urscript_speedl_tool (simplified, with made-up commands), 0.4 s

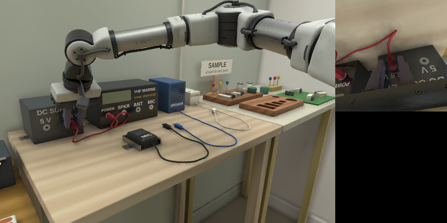R -255 226 622, -27 91 32, -76 0 -65, 26. Camera 277, 1 29 96, 100 -3 0

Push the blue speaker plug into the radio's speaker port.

speedl(in_tool([0.036, -0.074, -0.076, 0.01, 0.00, 0.02]), a=5)
rq_move(188)
